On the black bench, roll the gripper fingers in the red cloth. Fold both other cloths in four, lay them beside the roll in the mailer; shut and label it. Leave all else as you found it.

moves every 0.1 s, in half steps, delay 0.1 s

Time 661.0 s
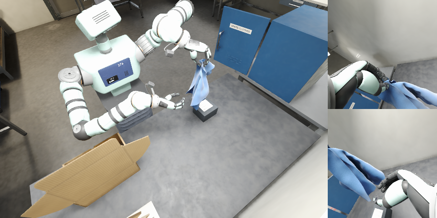C552 R510647379569522569564526427019t513523604i518554605m503555605e397654344 L531605384525597498404526507001t513466603i517452605m503452604e518581458

hold
hold
hold
R497496500
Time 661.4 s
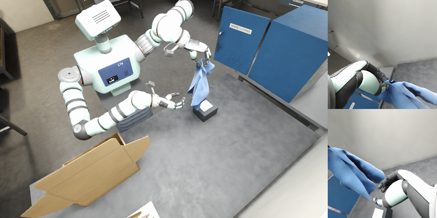C552 R509647379570522568563526427019t513523604i518554605m503555605e397654344 L531605385526597498404526507001t513466603i517452605m503452604e518582458

hold
hold
hold
R498496504
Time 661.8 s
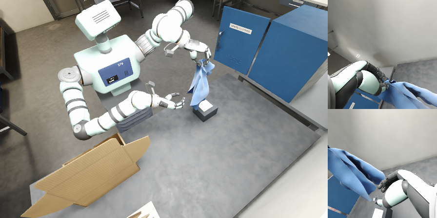C552 R509647379570522568563526427019t513523604i518554605m503555605e397654344 L531605385526597498404526507001t513466603i517452605m503452604e518582458

R502498506
R506500511
R508500514
R511500517
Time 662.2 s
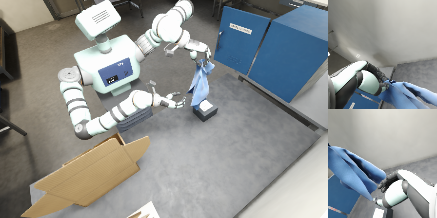C552 R511647381570522568564526427019t513523604i518554605m503555605e399655345 L531605384526597498404526507001t513466603i517452605m503452604e518582458

R511500517
R512500516
R511500517
R511500517
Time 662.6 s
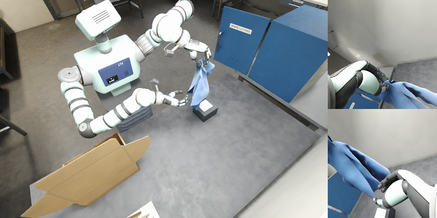C552 R514648384569522568564526427019t513523604i518554605m503555605e403655347 L531605385526597498404526507001t513466603i517452605m503452604e518582458

R511500517
R509500516
R509500516
R507500512
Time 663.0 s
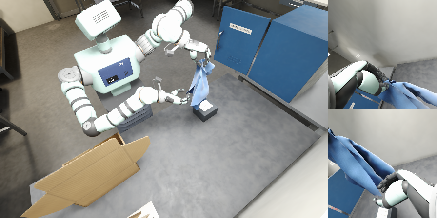C552 R517649388569522569564526427019t513523604i518554605m503555605e406656350 L531605385526597498404526507001t513466603i517452605m503452604e518582458

R502498506
R500498503
hold
hold
Rt500502500i500497500m500498500
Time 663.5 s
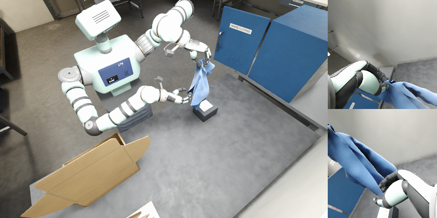C552 R518649388570522568563526427019t513523604i518554605m503555605e407656350 L531605385526597498404526507001t513466603i517452605m503452604e518582458

Rt500501500i500498500m501500500
Rt500505499i500496499m500499500
Rt500503500i500499500m500497500
Ri500497500m500499500
Rt500499501i500501500m500499500
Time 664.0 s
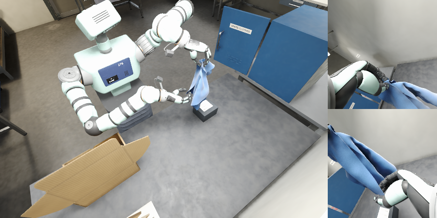C552 R518649388570522568563526427012t513527604i518551605m504553605e407656350 L531605385526597498404526507001t513466603i517452605m503452604e518582458

Rt499500500i500499500
Rt500505499i500496499m500498500
Rt500504500i500498500m500496500
Rt500502500m500499500
Rt500499501m500499500
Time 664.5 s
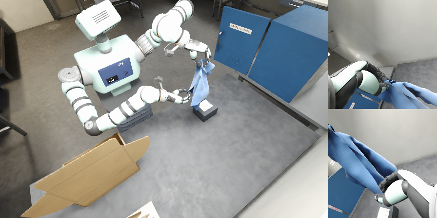C552 R518649388570522568563526427007t513530604i518548605m504551605e407656350 L531605385526597498404526507001t513466603i517452605m503452604e518582458

Rt500501500i500499500
Rt500505498i500497499m500498499
Rt500504500i500496500m500496500
Rm500496500
Ri500497501m500496501
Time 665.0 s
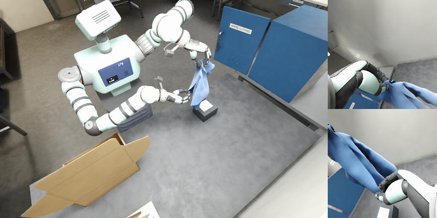C552 R518649388570522568563526427001t513533604i518546605m504548605e407656350 L531605385526597498404526507001t513466603i517452605m503452604e518582458

Rt500503500i500496500m500496500
Rt500504500i500495499m500495500
Rt500505500i500494499m500495500
Rt500506500i500494498m500495500
